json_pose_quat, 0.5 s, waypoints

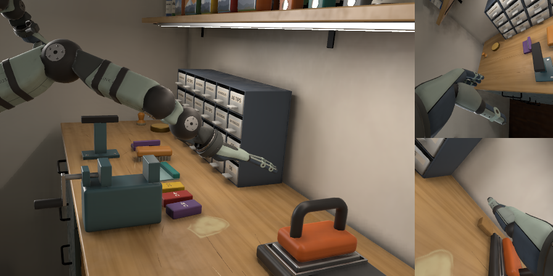R 394 -781 97, 14 -19 -97, 63 -74 23, 25, tips 47 87 62, 22 121 81, 4 129 85, -15 122 82. L 562 -35 295, 0 0 -100, -100 0 0, 81, tips 13 10 103, 18 -89 104, 3 -89 105, -11 -90 102. Camera -432 -1036 431, 89 37 -26, 39 -92 5
{"right": {"position": [0.394, -0.781, 0.097], "rotation": [0.114, 0.933, 0.341, 0.032], "gripper": 0.025, "thumb": [0.047, 0.087, 0.062], "index": [0.022, 0.121, 0.081], "middle": [0.004, 0.129, 0.085], "ring": [-0.015, 0.122, 0.082]}, "left": {"position": [0.562, -0.035, 0.295], "rotation": [0.000, -0.707, 0.707, 0.001], "gripper": 0.081, "thumb": [0.013, 0.010, 0.103], "index": [0.018, -0.089, 0.104], "middle": [0.003, -0.089, 0.105], "ring": [-0.011, -0.090, 0.102]}}

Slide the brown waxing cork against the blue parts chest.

{"right": {"position": [0.397, -0.847, 0.031], "rotation": [0.133, 0.953, 0.271, 0.035], "index": [0.023, 0.121, 0.082]}, "left": {"position": [0.561, -0.035, 0.295]}}
